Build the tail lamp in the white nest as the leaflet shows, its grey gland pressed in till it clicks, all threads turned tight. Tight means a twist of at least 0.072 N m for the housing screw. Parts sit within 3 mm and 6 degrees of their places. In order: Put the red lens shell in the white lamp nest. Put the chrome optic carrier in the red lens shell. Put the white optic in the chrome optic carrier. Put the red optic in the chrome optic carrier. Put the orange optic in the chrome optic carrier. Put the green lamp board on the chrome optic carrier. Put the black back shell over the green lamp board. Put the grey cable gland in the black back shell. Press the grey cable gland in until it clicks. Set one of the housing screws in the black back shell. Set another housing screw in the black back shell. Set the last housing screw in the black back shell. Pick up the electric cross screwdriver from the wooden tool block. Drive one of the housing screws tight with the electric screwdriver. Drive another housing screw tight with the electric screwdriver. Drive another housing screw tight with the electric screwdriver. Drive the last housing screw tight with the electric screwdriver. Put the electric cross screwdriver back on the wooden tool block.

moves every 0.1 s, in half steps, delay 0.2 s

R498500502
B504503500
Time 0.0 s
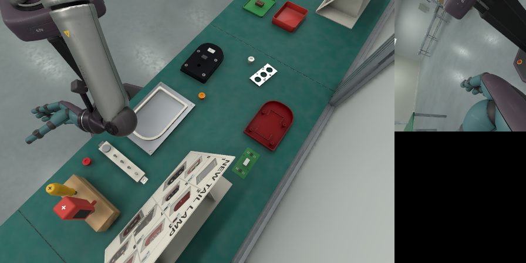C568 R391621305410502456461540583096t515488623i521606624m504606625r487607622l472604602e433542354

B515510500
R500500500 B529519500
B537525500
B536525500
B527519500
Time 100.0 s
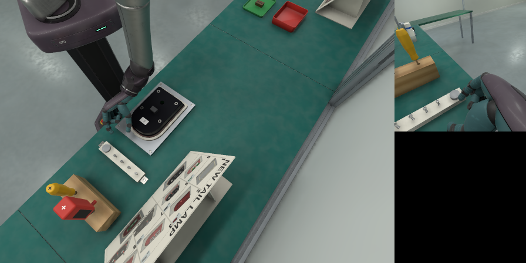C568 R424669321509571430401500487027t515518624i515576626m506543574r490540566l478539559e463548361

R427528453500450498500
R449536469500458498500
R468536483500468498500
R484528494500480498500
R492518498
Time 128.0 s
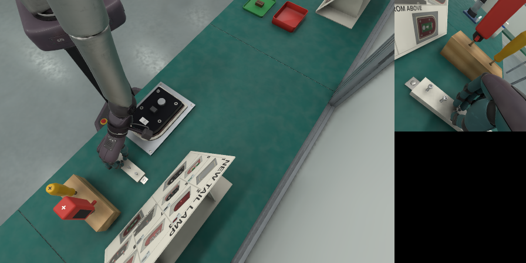C568 R429680297497600496447495416008t515535624i521557626m504558625r488558622l472560609e444543337

Rt500504499i500497499m500499500
hold
hold
Rr500495500l500495500
Rm500498499
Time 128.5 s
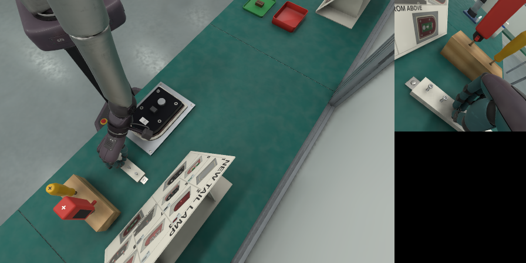C568 R429680297497600496447495416002t515539624i521554625m504558625r488556622l473558609e444543337

hold
R498498500
R498496500m500499500
R498492500
R498488502i500499500
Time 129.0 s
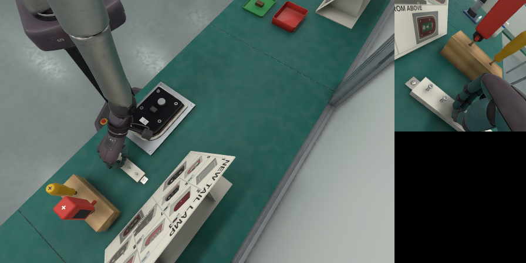C568 R429680297497600496447495416002t516539624i521554625m504557625r488551622l472553609e444543337

R498478502
R498466502
R498452500m500498499r500499500l500499500
R498442502
R504436510500496500500
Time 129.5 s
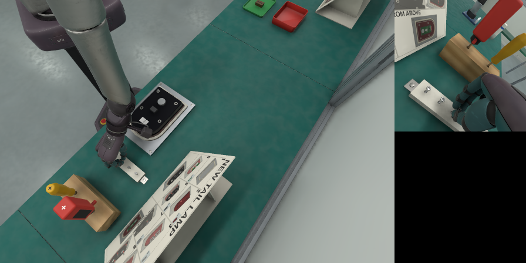C568 R429676297497600496447495416002t516539624i521554625m504557625r488551622l472553609e444540338

R514438520500492500500t499502499
R529446539500486500500m500499500
R545458557500478500500
R562472579500470500500
R578484598500464500500
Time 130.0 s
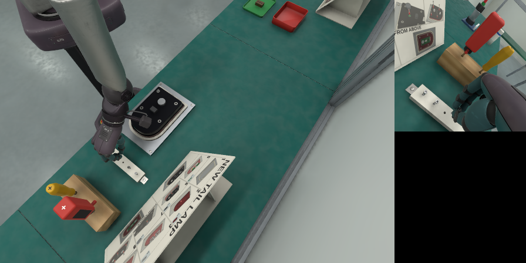C568 R431665300497600496450495413001t515539623i521554625m504557625r488550622l472552609e441529344

R588492610500460500500
R594496616500456500500i500499500
R596498618500454500500
R596498620500454500500
R598500622500454498500
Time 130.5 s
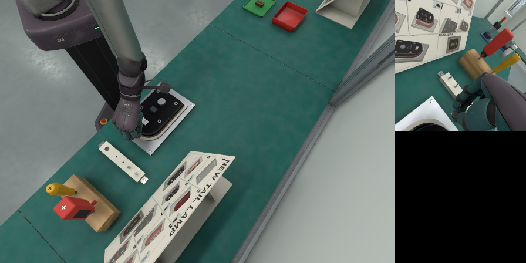C568 R447662319498600495473495404001t515539623i521554625m504557625r488550622l472552609e446525355

R596500620500454498500t500501500m500498499
R590504614502456500500
R580506604502458500500
R566510585500462500500t500502500
R551512567500468498500
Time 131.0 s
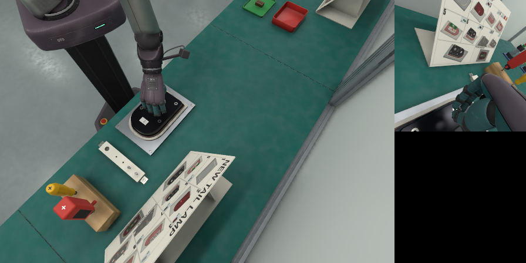C568 R466662342500600495503495400001t515539624i521553625m504557625r488550622l472552609e453525367

R533512545500476498500
R519510528t500501500
R510506514500492500500
R502504506500496500500t500500499
hold
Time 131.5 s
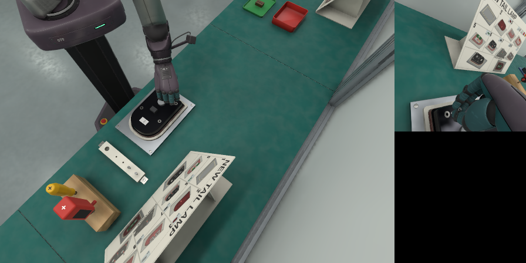C568 R475665353501600495521495402001t515539624i521553625m504557625r488550622l472552609e458528373

hold
Rt500501500
R498498500t500503500
Rt500504500i500499500
Rt500504499
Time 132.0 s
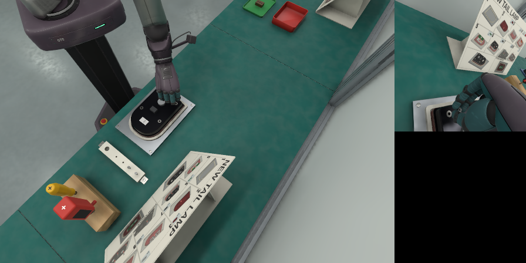C568 R475665353501600495522495403002t515538624i521553625m504556625r488550622l472552609e458528373

R498500500t500502499r500499500
R500506500l500499500
R500510500t499500500
R500518500
R498522500i499500500
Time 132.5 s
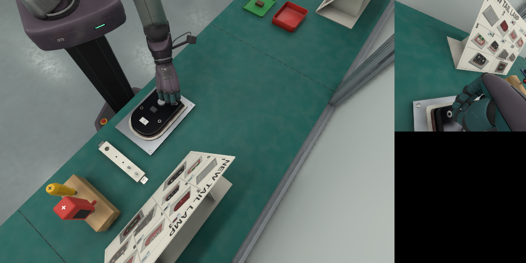C568 R475666353501600495522495403001t515539624i521553625m504557625r488550622l472552609e458529373

R498526500t500501500i500501500m500499500
R498526500
R498522502
R498516502
hold
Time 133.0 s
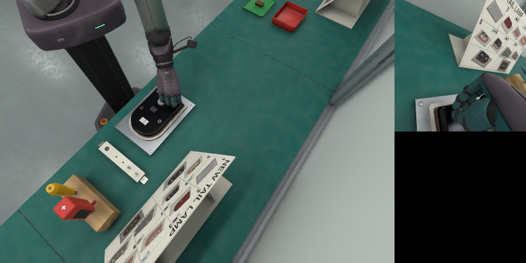C568 R475670353501600495522495403002t515538624i521553625m503557625r488549622l472551609e461533372

hold
hold
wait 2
Rt500499500
Rt500499500m500499500
Rt500498500i500502500m500502500r500502500l500502500
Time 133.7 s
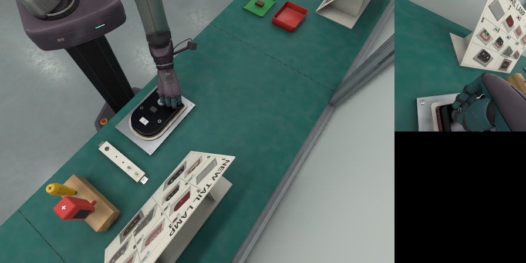C568 R475672353501600495522495403002t515539624i521554625m503557625r488549622l472551609e462535372

Rt500495500i500505500m500505500r500505500l500505500
Rt500490500i500510500m500508499r500512500l500512500
Rt500489500r500510500
Rt500490500m500504500r500508500l500507500
Rt500492501r500506500l500506500
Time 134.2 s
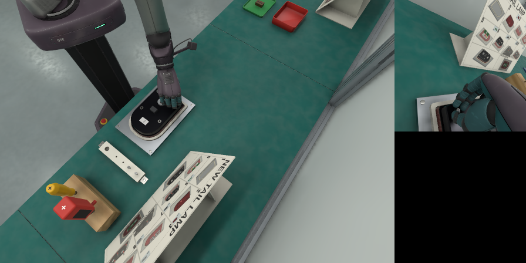C568 R475672353501600495522495403009t515536624i521558625m503561625r488554622l472556609e462535372

R498496500m501500501
R496488500
R494476496
R490462490t500502500
R479456472t500504500
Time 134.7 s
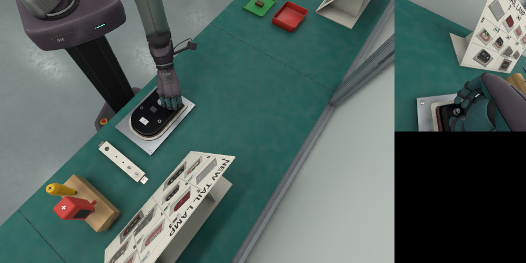C568 R475671353501600495522495403025t515525625i521564625m504565626r488565622l472567609e461533372

R463458449
R446468423t500503500
R430480399
R418490384
R413496376
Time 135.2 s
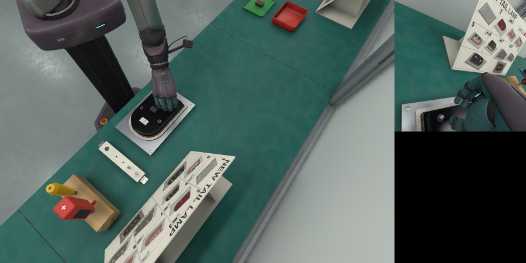C568 R470664344501600495522495403021t515529625i521564625m504565626r488565622l472567609e454526367

R411498372
R411498372
R409498370
R409498372
R411502374
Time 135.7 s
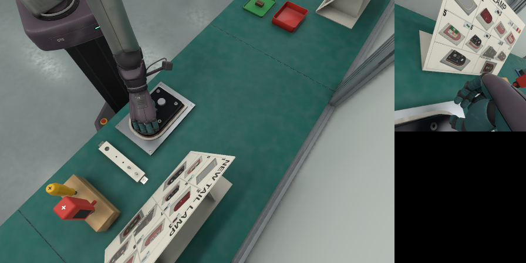C568 R456664323501600495522495403020t515529625i521564625m504565626r488565622l472567609e445526353

R414510380
R426524396
R440540419
R459548445
R477548472500500498500
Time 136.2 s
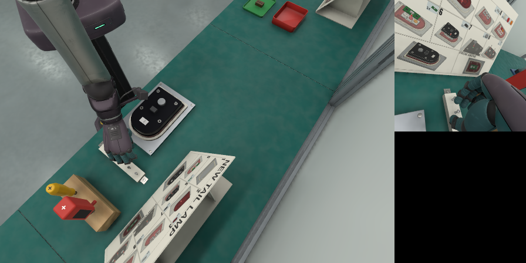C568 R440665299501600495522495403020t515529625i521564625m504565626r488565622l472567609e430527337

R488538488
hold
hold
hold
hold
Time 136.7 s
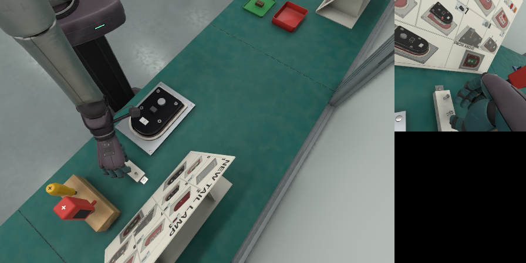C568 R435673292501600495522495403020t515529625i521564625m504565626r488565622l472567609e425535328

hold
R500504502
R500512502
R500522502
R500528502
R498528502
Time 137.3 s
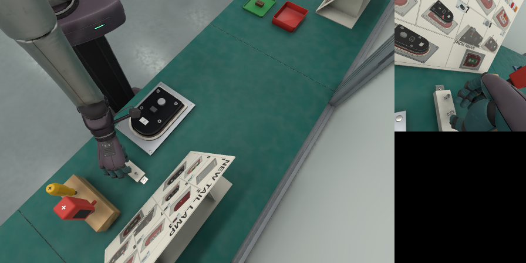C568 R435674292502600495522495403020t515529625i521564625m504565626r488565622l472567609e426537327

R498524502
R498516500
hold
hold
hold
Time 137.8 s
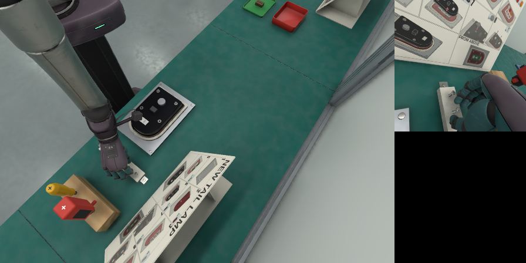C568 R435679292502600495522495403020t515529625i521564625m504565626r488565622l472567609e427541326

R498498502500500502500
hold
hold
hold
Rt500505500i500496501m500494500r500495500l500495500
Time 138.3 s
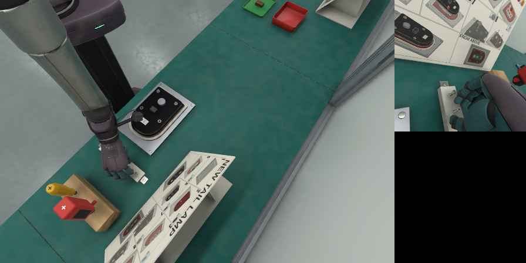C568 R435679292501600495522495403020t515529625i521564625m504565626r488565622l472567609e427542326

hold
Rt500505500i500495500m500494499r500495500l500495500
Rt500505500i500494500m500495500r500495500l500495500
Rt500503499i500496499m500498499
Rt500504499i500496499m500498500
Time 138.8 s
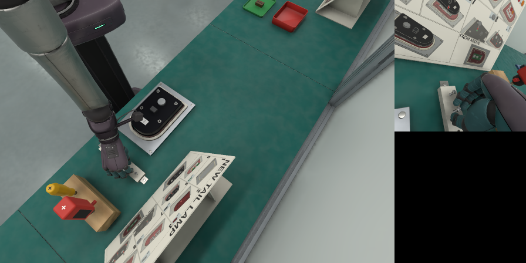C568 R435679292501600495522495403008t515535625i521559626m504558625r488559622l472561609e427542326

Rt500501500i500499500
Rt500502500i500498500
Rt500503499r500494500l501494500
Rt500504499i500497499m500498499r500493500l501493500
R498496500t500502499
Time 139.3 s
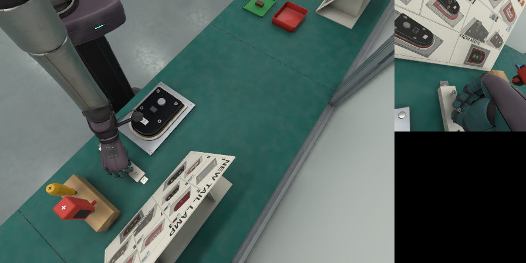C568 R435679292501600495522495403003t515537624i521555626m504556625r488557622l472558609e427542326

R498492500t500501500
R498482500l500499500
R498468502
R498452502i499499500m500499500
R498438502
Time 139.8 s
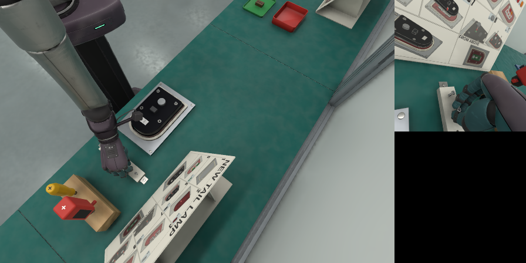C568 R435677292501600495522495403002t515538624i521554625m504555625r488550622l473551609e427540327

R500430504500498500500t500501500i499500500
R500432518500492500500
R503442536500486500500
R505458570500474500500i501500500
R510474598500464498500t500501500
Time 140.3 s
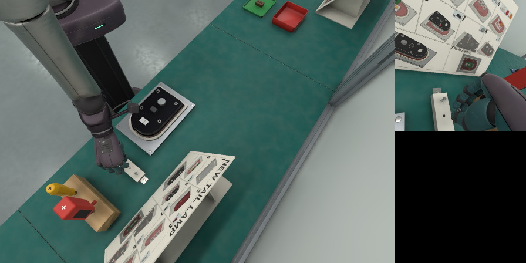C568 R435667293501600495524495403003t515537625i520554625m504555625r488550622l473551609e425530332

R511486624500454498500
R515492638500450498500
R515496646500446500500
R517498650500446500500m499500500
R515500650502446500500
